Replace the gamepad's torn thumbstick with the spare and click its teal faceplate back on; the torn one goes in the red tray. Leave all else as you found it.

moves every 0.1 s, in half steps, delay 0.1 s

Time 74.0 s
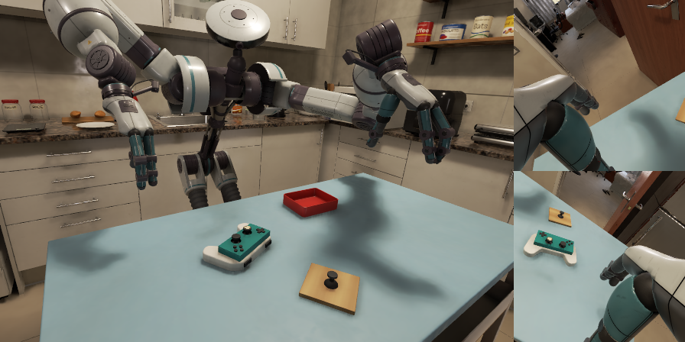C519 R436555407501600500556500417119t521486652i530630654m506630655e352431488 L584533402500600501444500583119t522514652i530370654m506370654e612527519

hold
Le506484506
Le513464511
Le517452517
Le517446519
Le515446519
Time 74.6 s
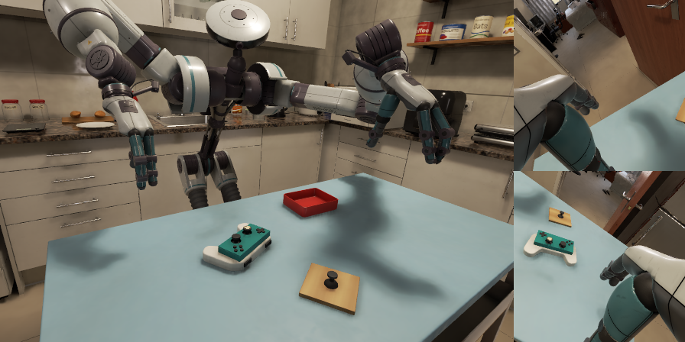C519 R436555407501600500556500417119t521486652i530630654m506630655e352431488 L584533402500600501444500583119t522514652i530370654m506370654e614521521

Le511456515
hold
hold
hold
hold
Lt506497501i500497499m500499500
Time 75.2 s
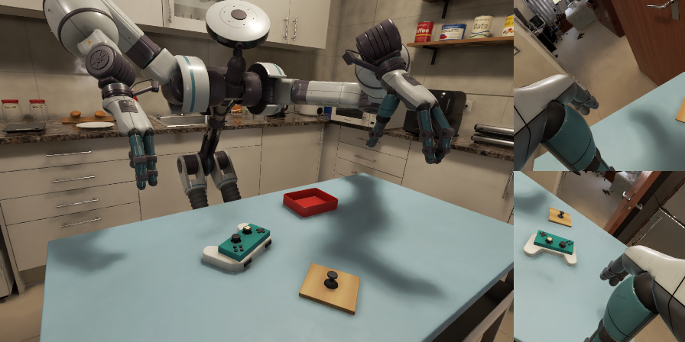C519 R436555407501600500556500417119t521486652i530630654m506630655e352431488 L584533402500600500444500583119t522514652i530370654m506370654e617512524

Lt542471502i502484493m500490499
Lt570435487i505467481m500473494
Lt566403462i507459470m500456483
Lt520393443i505472477m501460480
Lt484420453m501470479
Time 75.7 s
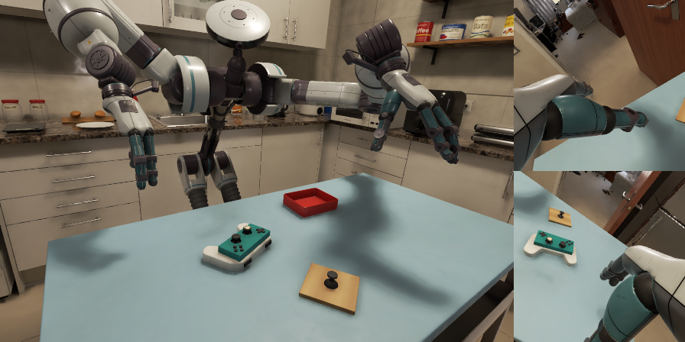C519 R436555407501600500556500417119t521486652i530630654m506630655e352431488 L584533402500600500444500583081t600436630i535335633m506333644e617512524

Lt474457474i501493493m500485486
Lt487488495i501499498m500494494
Lt493503507i502503502m500523516
Lt490513516i503515513m500592525
Lt479520519i504521515m501631482
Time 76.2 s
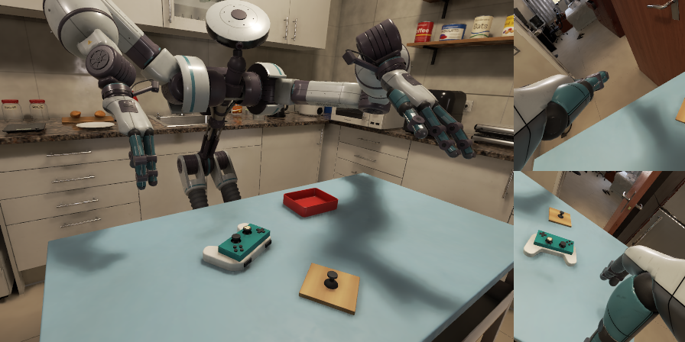C519 R436555407501600500556500417119t521486652i530630654m506630655e352431488 L584533402500600500444500583021t576382603i538337634m506346649e617512524

Lt468517513i501525514m501606437
Lt470511506i501518509m501547435
Lt479506500
Lt483506499i500503501m500501491
Lt494509495m500499493
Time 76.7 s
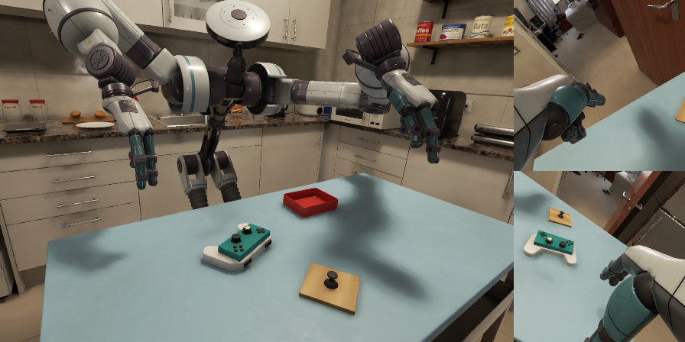C519 R436555407501600500556500417119t521486652i530630654m506630655e352431488 L584533402500600500444500583000t545389621i540362649m507451586e617512524

R510502497500498500500t500503501i500497501m500497500e491514491 L492504501500504500500t498511499i500501500
R525504492500496500500t500506501i500493501m500493500e476538474 L478510504502510500500t499505500
R549506482500492500500t500510501i500490501m500490500e478550451 L460520507504520500500
R570510475500486500500t500511501i500490500m500489500 L442528508504528500500
R586512472500484500500t500511500i500491500m500489500 L435534511504534500500
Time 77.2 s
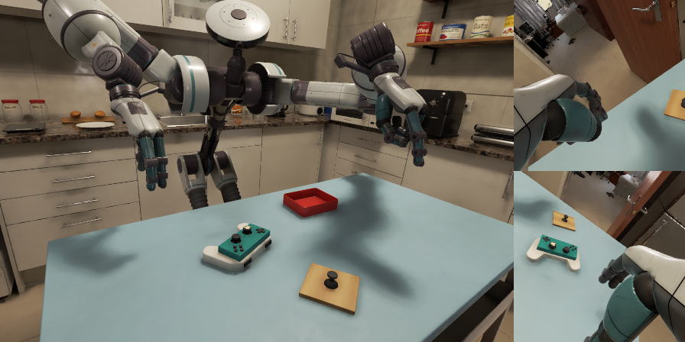C519 R446556404500600500561500421102t522497653i530619655m506620654e350440478 L576537404501600502456498590000t544404617i540364650m507450580e616514524

R594512469500482500500t500510500i500490500m500489500 L433534513504536502500
R596510471500482500500t500510500i500490500m500489500e550520418 L431534515504536502500
R594510471500482498500t500504500i500498500m500498500e561510425 L429536515506536500500e493516492
R594510471498482498500t501519500i500489500m500494500e569506431 L429534513506536500500e491514491
R592512471498482498500t500500499i500499500m500498500e573504435 L427532513504536500500e491518489
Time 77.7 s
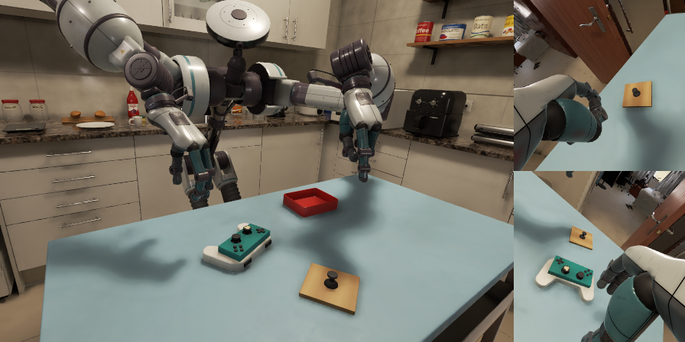C519 R469558396499600501572501431080t522508654i530608655m506609654e362443460 L559545407503600506485494599000t544404617i540364650m507450580e615519523

R594514471500484498500t500500499m500498500e578504436 L427534513504536500500e489520487
R594518469500484498500t499494500i500502500m500499500e580508440 L429536513504536500500
R588528472500484496500e574520441 L427538513504536500500
R580540474500484496500e552548438 L429540515504536498500
R561544480498488498500e538548447 L429546513504536498500
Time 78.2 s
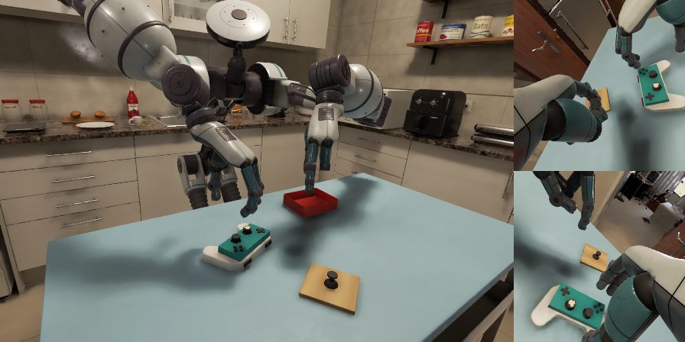C519 R493564389499600501582501443074t521511653i530605655m506605655e383446443 L539555411507599508519491598000t544404617i540364650m507450580e612524518

R533546488498494498500e532532466 L431562513504534498500
R516530493e521512482 L445562510502526498500
R504516500e506506494 L469558508502516500500
Re498500500 L488538505
hold
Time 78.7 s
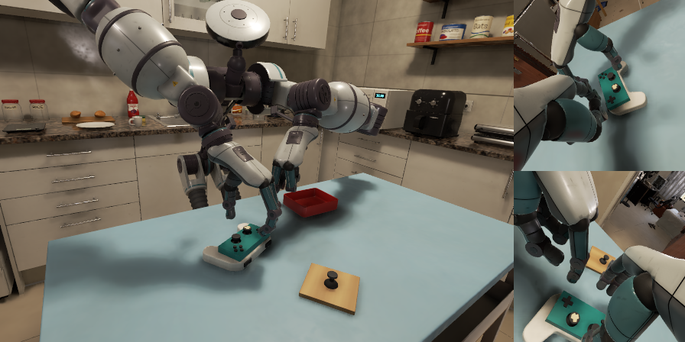C519 R500572387500600500584500446074t521511654i530605655m506605655e391453434 L526570413512599508541488590000t544404617i540364650m507450580e607531514

L500502500
hold
hold
R500516502e489522491 L494500498500508500500
R498534504e481544481 L488500499500516498500
R498544504e487544481 L480502499502524498500
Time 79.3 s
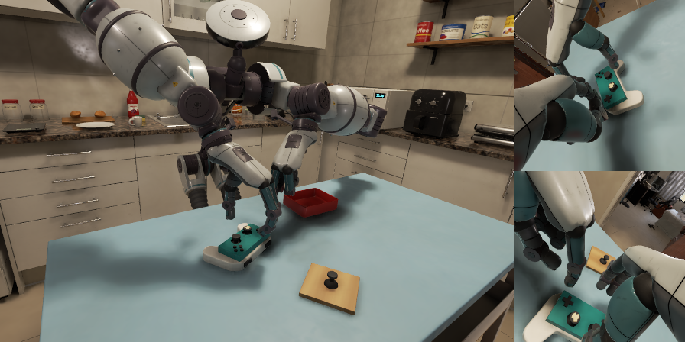C519 R500573387500600500584500446074t521511654i530605655m506605655e390455434 L525571413511599508543488589000t544404617i540364650m507450580e607533514

R500544502500500498500e497532484 L474502500502530496500
R500540502e499528486 L472502502502532496500
R500530502 L474500502502532496500
R500516502 L474504502502532498500
R500504500 L476510502502528498500
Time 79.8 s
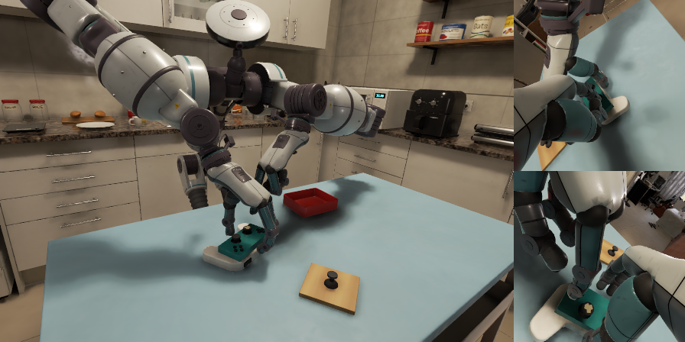C519 R500584388500600500584500446074t521511654i530605655m506605655e389464429 L519572413517598505565485574000t544404617i540364650m507450580e604532510

L484528501500518498500
R500500500 L492542501500510498500
L498544500
L500538500
L500524500
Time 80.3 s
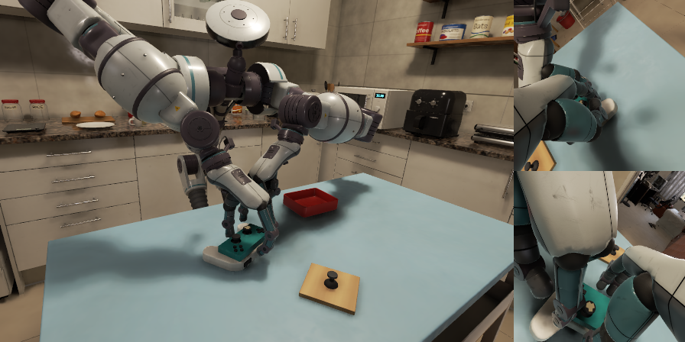C519 R500585388500600500584500446074t521511654i530605655m506605655e389464429 L515579413519598503576483563000t544404617i540364650m507450580e601537508

hold
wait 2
Rt500501500m500498500
Rt500504500i500497500m500495500
Rm500495500
Rt500504500i500496500m500495500
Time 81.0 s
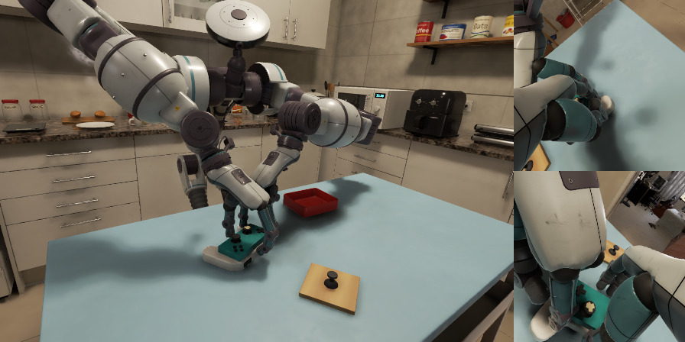C519 R500585388500600500584500446072t521512654i530604655m506603655e389464429 L515582413519598503576483563000t544404617i540364650m507450580e601538509

Rt500504500i500496500m500495500
Ri500496500m500495500
Rt500504500i500495500m500495500
Rt500504500i500495500m500495500
Rt500499500i500494500m500495500
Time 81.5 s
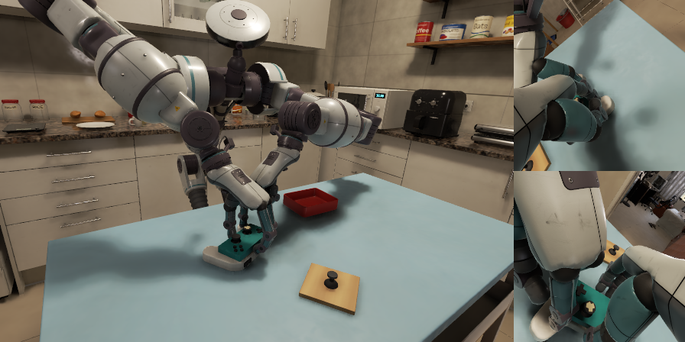C519 R500585388500600500584500446058t521517654i530597655m506594655e389464429 L515582413519598503575483563000t544404617i540364650m507450580e601538509

Ri500494500m500499500
Ri500493500
Rt500501500i500498500m500499500
Rt501516498i500491498m500494499
Rt502531494i500483495m500490497
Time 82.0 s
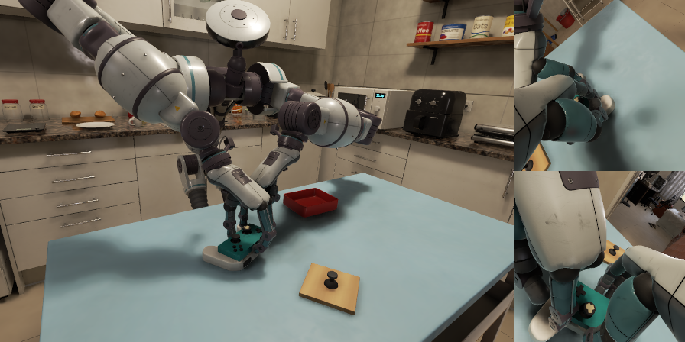C519 R500585388500600500584500446053t521517653i530590655m506591655e389464429 L515582413519598503575483563000t544404617i540364650m507450580e601538509

Rt503541490i500475493m500487496
R500500500
Rt503541490i499474493m500485496
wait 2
L502512502e504500504
L504524504e507508510
L508530505e507514512
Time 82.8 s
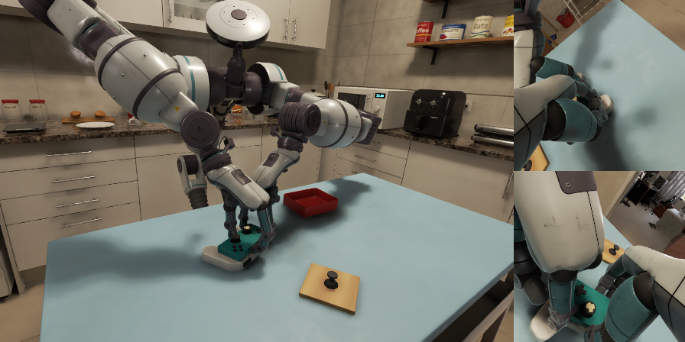C519 R500585388500600500584500446051t521519653i529590654m505591655e389464429 L516583413519598503576484563000t544404617i540363649m507450580e601538509

R502498500 L511542507e505518512
R502494500 L511550509i500503501e503516508
R502490498 L509554507i500505502
R500492498 L506552504i501506503
R500492494 L504548500i501511505
